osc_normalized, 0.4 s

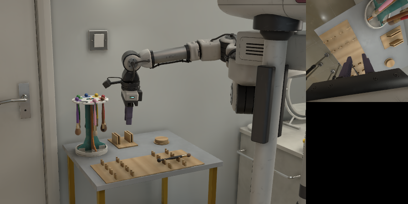R 747 -15 976, 12 -4 -99, 80 -58 12, 30. Camera -276 965 1377, 66 -72 -23, -74 -68 1

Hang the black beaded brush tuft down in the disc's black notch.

[-0.306, -0.129, -0.382, -0.297, 0.253, 0.153, 0.45]
